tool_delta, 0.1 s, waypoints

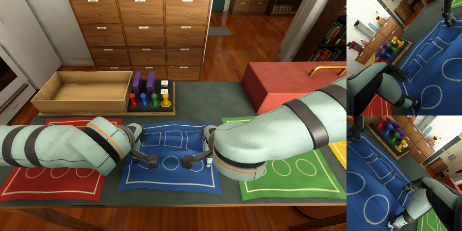R 92 390 223, 0 100 1, 4 -1 100, 72, tips 13 -3 104, 18 82 105, 3 82 105. L -97 390 229, 0 100 2, -4 2 -100, 48, tips 12 -8 104, 18 -68 106, 4 -69 106. Base. Head 0 28. Camera 402, 0 75 67, 100 0 0

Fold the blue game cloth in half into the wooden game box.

R500501503500500500499t500500500i500499500m500500500 L500500504500500500496t501496500i500500500m499500500 B500500500 E501500
